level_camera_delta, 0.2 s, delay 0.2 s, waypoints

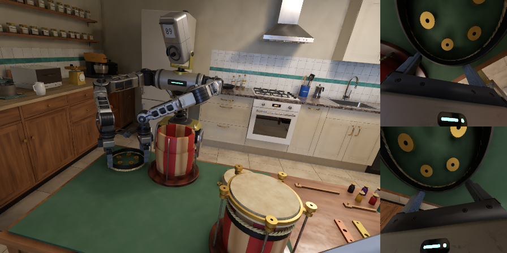R -351 535 858, 0 100 0, 41 0 -91, 100. L -198 535 927, 0 100 0, -41 0 91, 100. Base. Camera 572, 3 36 93, 100 -8 0

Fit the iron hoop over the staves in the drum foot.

R506500502500500500500 L494500498500498500500 B500500500
